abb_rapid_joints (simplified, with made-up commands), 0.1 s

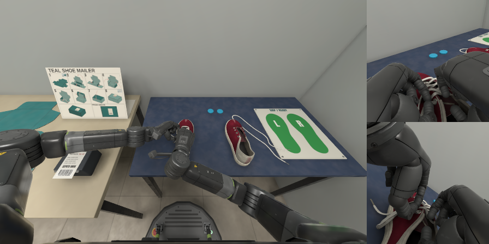R joints 28 8 -65 111 -38 -96 65, 442 -4 78, 47 -13 -87, 86 -15 48, 5, tips 17 33 106, 18 61 107, 6 43 74, -10 41 66, -21 39 60. L joints 74 46 -103 108 10 -17 105, 463 24 79, -1 -62 -78, -91 33 -25, 0, tips 18 -38 107, 20 -51 108, 7 -44 68, -10 -42 60, -22 -41 55. Torso joints 275. Base. Head 0 46. Camera 99 1 603, 66 0 -75, 0 -100 0
T_ROB_R: MoveAbsJ [27.8,8.1,-65.2,111.2,-38.5,-95.7,65.4], v10, fine, tool0;
T_ROB_R: g_MoveTo 4.6;
T_ROB_R: Set_thumb [17.4,32.6,106.2];
T_ROB_R: Set_index [18.0,61.1,107.4];
T_ROB_R: Set_middle [6.2,43.3,74.5];
T_ROB_R: Set_ring [-9.6,40.5,66.3];
T_ROB_R: Set_little [-21.5,38.9,59.7];
T_ROB_L: MoveAbsJ [73.7,45.6,-102.8,108.2,9.7,-16.8,105.2], v10, fine, tool0;
T_ROB_L: g_MoveTo 0.0;
T_ROB_L: Set_thumb [18.0,-38.4,106.5];
T_ROB_L: Set_index [19.7,-50.8,108.1];
T_ROB_L: Set_middle [6.7,-43.9,67.9];
T_ROB_L: Set_ring [-10.1,-41.5,60.1];
T_ROB_L: Set_little [-21.9,-40.6,54.6];
Set_torso [275.5];
Set_base [0.0,0.0,0.0];
Set_head [0.0,45.8];

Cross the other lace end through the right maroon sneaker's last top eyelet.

T_ROB_R: MoveAbsJ [27.6,8.4,-65.4,110.8,-38.5,-95.2,66.0], v40, fine, tool0;
T_ROB_R: g_MoveTo 4.8;
T_ROB_R: Set_thumb [17.6,33.0,105.6];
T_ROB_R: Set_index [17.4,61.2,107.3];
T_ROB_R: Set_middle [6.1,43.3,74.6];
T_ROB_R: Set_ring [-9.6,40.6,66.4];
T_ROB_R: Set_little [-20.9,39.0,59.7];
T_ROB_L: Set_thumb [17.8,-41.4,104.7];
T_ROB_L: Set_index [20.1,-47.9,106.3];
T_ROB_L: Set_middle [6.7,-44.1,67.6];
T_ROB_L: Set_ring [-10.4,-41.8,59.6];
T_ROB_L: Set_little [-21.5,-40.6,54.7];
Set_base [-0.1,0.1,0.0];
